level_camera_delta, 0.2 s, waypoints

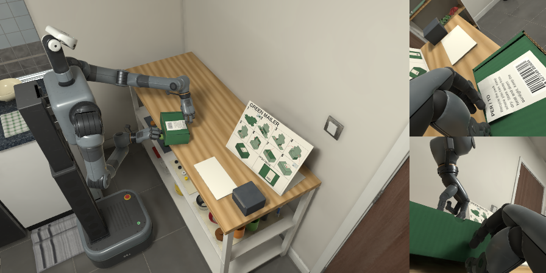R -256 1208 1211, 80 53 30, 59 -78 -21, 6, tips 17 29 124, 25 58 124, 6 44 75, -13 40 67. L -108 1163 1291, -6 99 13, -42 -14 90, 21, tips 17 -27 123, 25 -62 124, 6 -67 125, -13 -40 67. Base. Camera 2113, 0 71 70, 100 0 0

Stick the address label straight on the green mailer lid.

R505505502499499500497t500504500i500502501m500500501r500500500 L500507503501500501503t500499500i500494501m500499500r500500500 B500500500
